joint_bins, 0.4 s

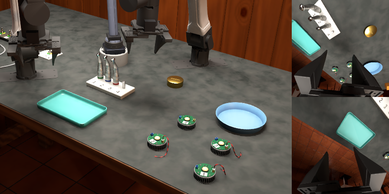R joints 9 0 96 81 90 11, 294 -255 155, 4 1 -100, 5 100 1, 75. L joints 47 17 76 83 90 44, 260 38 157, 4 -4 -100, 7 100 -4, 75. Camera 1350 -233 644, -84 22 -50, 23 97 4

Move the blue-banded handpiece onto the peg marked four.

135 128 128 129 130 123 255 123 128 129 128 128 128 255
